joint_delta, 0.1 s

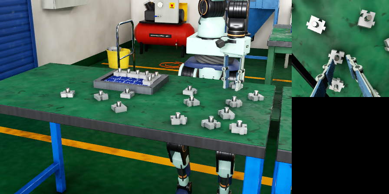R joints -45 34 -27 113 24 38 22, 441 178 83, 0 0 -100, -31 -95 0, 37. Torso joints 401. Base. Camera 1749 359 480, -87 -36 -33, -38 92 0

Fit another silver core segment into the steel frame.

R509520524489504483470500 B500500500
